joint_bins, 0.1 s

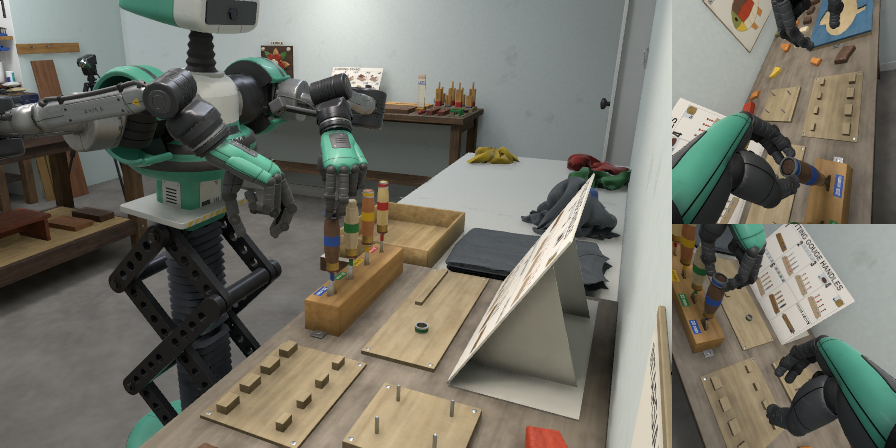R joints 66 95 -49 109 109 -66 -21, 437 -384 255, 0 0 -100, 82 57 0, 34, tips 15 22 125, 24 71 126, 6 71 126, -10 41 66, -21 39 59. L joints 90 8 -76 92 67 -71 34, 450 -171 226, -4 -1 -100, -65 76 1, 19, tips 15 -29 124, 24 -63 126, 6 -63 125, -10 -43 56, -22 -42 51. Torso joints 275. Base. Camera 901 -1038 524, -43 84 -32, 89 45 0

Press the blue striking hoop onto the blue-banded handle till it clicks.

128 128 128 128 128 128 128 90 128 128 128 128 128 128 128 128 128 128 128 128 128 128 128 128 128 128 128 128 128 128 12 128 128 128 128 128 128 128 128 128 128 128 129 128 128 128 128 128 128 128
